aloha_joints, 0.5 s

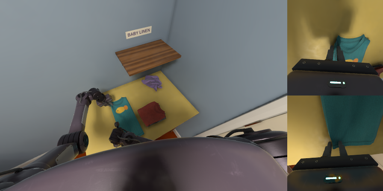R joints 2 2 -65 89 2 -91 46, 251 92 24, 2 -7 -100, 29 -95 7, 23. L joints 28 8 3 51 -58 -66 66, 564 197 24, 7 -25 -97, 28 -93 26, 11. Torso joints 867. Base. Camera 125 -11 765, 54 -10 -83, -18 -98 0
[0.487, 0.138, 0.053, 0.885, -1.010, -1.151, 1.156, 0.10, 0.035, 0.040, -1.137, 1.554, 0.028, -1.583, 0.811, 0.21, 0.867, 0.000, 0.000, 0.000]

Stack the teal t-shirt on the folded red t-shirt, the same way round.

[0.483, 0.138, 0.064, 0.896, -1.019, -1.159, 1.167, 0.41, 0.035, 0.038, -1.138, 1.558, 0.029, -1.588, 0.812, 0.40, 0.867, 0.000, 0.000, 0.000]
